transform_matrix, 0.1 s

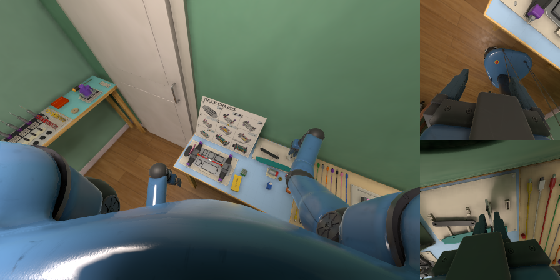R 526 -483 896, 0 0 -100, -34 -94 0, 19. L 255 250 904, 0 0 -100, 0 -100 0, 94. Base. Camera 96 7 1727, 49 5 -87, 11 -99 0
right matrix: 0.942 -0.337 0.001 0.526 -0.337 -0.942 0.004 -0.483 0.000 -0.004 -1.000 0.896; gripper: 0.019
left matrix: 1.000 0.000 0.001 0.255 0.000 -1.000 0.000 0.250 0.001 0.000 -1.000 0.904; gripper: 0.094
base: 0.000 0.000 0.000

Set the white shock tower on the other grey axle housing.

right matrix: 0.942 -0.337 0.002 0.526 -0.337 -0.942 0.004 -0.483 0.000 -0.004 -1.000 0.878
